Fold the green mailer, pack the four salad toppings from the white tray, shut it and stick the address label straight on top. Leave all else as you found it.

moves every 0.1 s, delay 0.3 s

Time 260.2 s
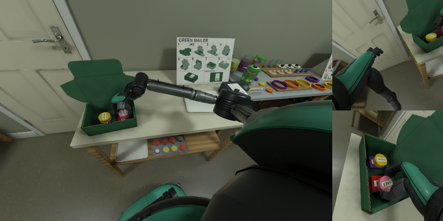C549 R456609340498600501406498534043t515516624i524573626m507575625r490542556l478542551e562568317 L381578271508598520530517406096t516536606i521370607m504370608r487369605l469375583e400571164 E470542

Rt499500500i500499500m500499500
Rt500499500i500501500m500501500
Rt500499500i500502500m500502500
Rt500499500i500503500m500503500
Rt500498500i500503500m500503500
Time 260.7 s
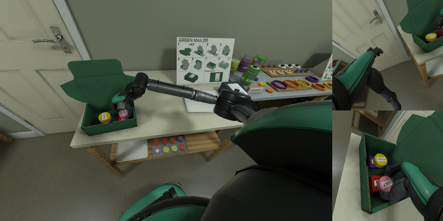C549 R456609340498600501406498534045t515514624i524574626m507575626r490542556l478542551e562568317 L381578271508598520530517406096t516536606i521370607m504370608r487369605l469375583e400571164 E470542

Rt500493500i500510500m500508500r500499504l500499501
R500500500t500495500l500498505
Ri500506500r500497504l500499504
Rr500499505l500499503
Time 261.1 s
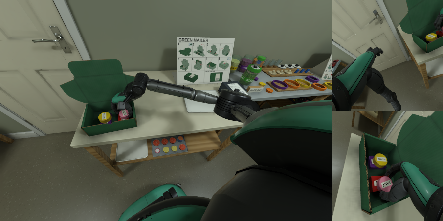C549 R456609340498600501406498534053t515511624i524579626m507580626r490542557l478541551e562568317 L381578271508598520530517406096t516536606i521370607m504370608r487369605l469375583e400571164 E470542

Rl500500502
Rr500501503
R500499500r500500502l501500502
R500498500r500500502
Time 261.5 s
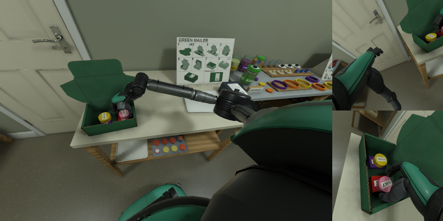C549 R456609340498600501406498534062t515508624i524585626m507585626r490539563l478540556e562568317 L381578271508598520530517406096t516536606i521370607m504370608r487369605l469375583e400571164 E470542

R500494500l500500502
R500488500t500501500l500500501
R502480500500501500500l500500501
R505472500499502501500
R511469500498504503500
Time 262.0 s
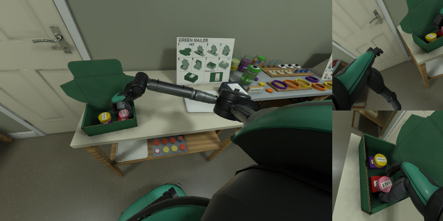C549 R456608340498600501406498534062t515508624i524585626m507585626r490540566l479540558e562568317 L381578271508598520530517406096t516536606i521370607m504370608r487369605l469375583e400571164 E470542

R520469500497508506500l501499501e526487499
R531472499495512509500
R541474498493515512500
R544479499491516513500
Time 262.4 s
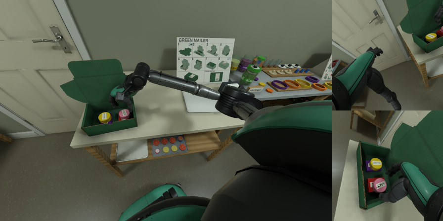C549 R458598340496600500407497536061t515508624i524585626m507585626r490540566l478540559e565564318 L382578271508598520530517406096t516536606i521370607m504370608r487369605l469375583e400571164 E470542

R541481501489517514500
R534484503486516514500
R526486506483514514500
R518488508482512513500
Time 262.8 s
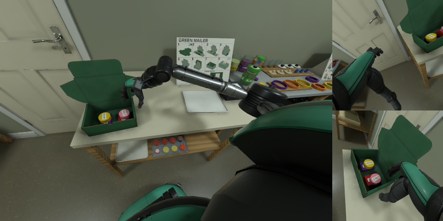C549 R474586338477597493420485558061t515508624i524585626m507585626r490540566l479539560e590556310 L381578271508598520530517406096t516536606i521370607m504370608r487369605l469375583e400572164 E470542

R512491508482511512500
R507493507486508509500
R504496505490505506500
R502497503494503504500
